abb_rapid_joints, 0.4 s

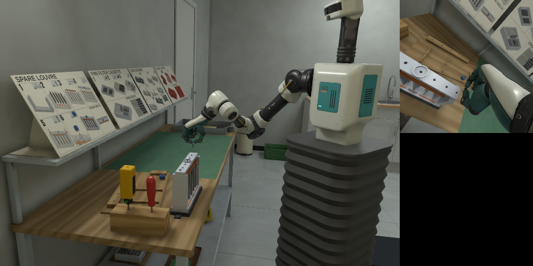R joints 1 43 126 13 -101 60, 396 -422 214, 0 -1 -100, 70 -71 1, 0, tips 17 35 106, 19 54 107, 7 43 69, -10 41 61, -21 40 55. Torso joints 446. Base. Camera 1118 667 580, -56 -80 -23, -82 57 2
MoveAbsJ [1.3,43.0,126.5,13.3,-101.5,59.8], vmax, fine, tool0;
g_MoveTo 0.0;
Set_thumb [17.3,34.8,106.0];
Set_index [18.9,54.0,107.5];
Set_middle [6.8,43.3,68.9];
Set_ring [-9.6,40.6,61.3];
Set_little [-21.2,40.3,55.4];
Set_torso [445.8];
Set_base [0.0,0.0,0.0];

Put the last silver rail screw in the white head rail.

MoveAbsJ [0.6,40.6,126.0,11.0,-100.9,58.8], vmax, fine, tool0;
g_MoveTo 0.1;
Set_thumb [17.3,37.1,105.1];
Set_index [18.9,52.0,107.5];
Set_middle [6.8,44.3,67.9];
Set_ring [-9.6,41.6,60.3];
Set_little [-20.9,40.3,55.3];
Set_base [0.0,-0.1,0.0];
